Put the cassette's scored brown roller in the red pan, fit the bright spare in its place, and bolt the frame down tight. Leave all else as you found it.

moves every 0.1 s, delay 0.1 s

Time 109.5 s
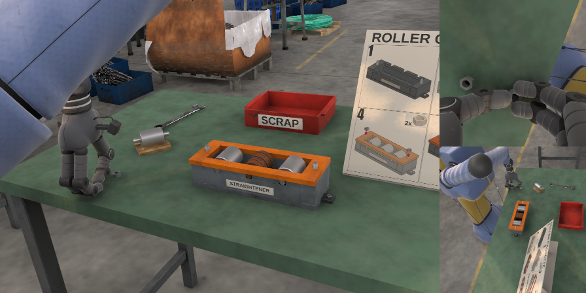C524 R423609454500600500471500404000t500487657i515510660m485509659e510473411

Rt500482503i500517501m500514502
R499499500t500478504i500524501m500520502
Rt500482503i500521501m500522502
R498497500t500491501i500511501m500515501
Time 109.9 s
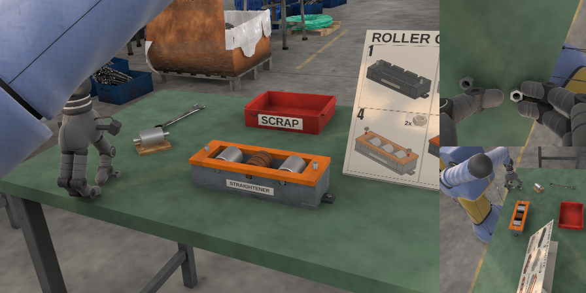C524 R424610454500600500471500404028t500472660i515524661m485521661e510474411

R498495500t500496500i500504500
R499490500t500499499
R501481500
R504469499500501500500e502481477
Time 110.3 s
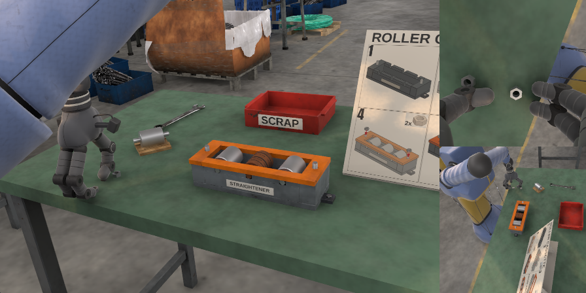C524 R424608454500600500471500404050t500463661i515535662m485535662e510472410

R508460499500502500500e504475468
R514454499500503500500e507475460
R523456498499504500500
R535466497499504500500
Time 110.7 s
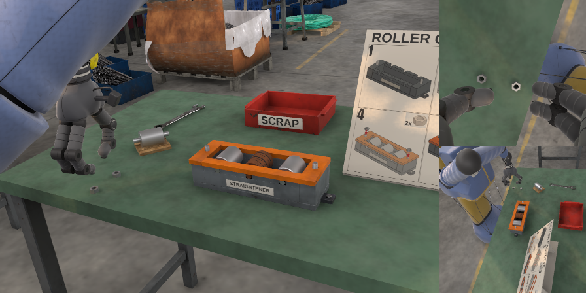C524 R427592453500600501468501405050t500463660i515535661m485536662e511462397

R545478496499503500500
R551488496500503500500e523503455
R553495496500503499500
R551498495500503499500
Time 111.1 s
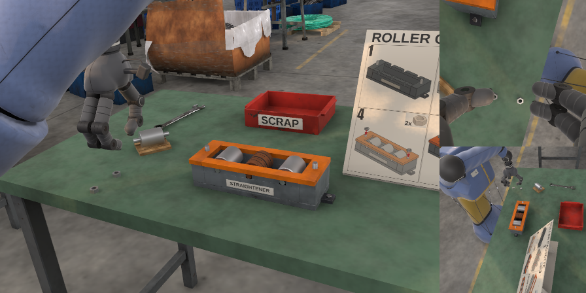C524 R446582451499600500463500407050t500463660i515535661m485536662e519460377

R553499496499503499500
R553500495500503499500e516510466
R553500495500503498500
R553499495500503498500
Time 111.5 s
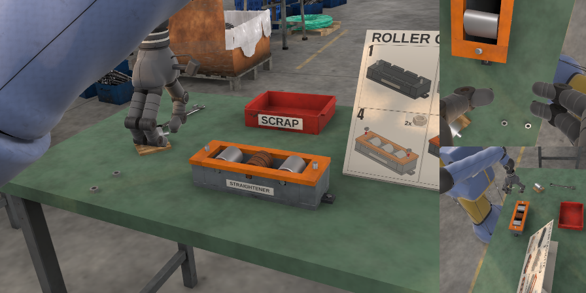C524 R468581449499600500459499409050t500463660i515535661m485536662e527465361

R553499496500503499500
R553500496500503499500e510510473
R552499496500503498500e507507476
R547499496500503498500e506507481
